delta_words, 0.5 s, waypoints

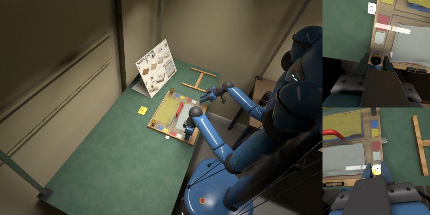R 397 1016 983, -56 80 19, 31 0 95, 27. L 265 1023 666, 1 100 -1, 40 0 92, 43. Base. Camera 1069, 7 75 65, 100 -9 0

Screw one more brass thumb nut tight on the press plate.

R up 1 close 27 L right 0 close 14 B500500500
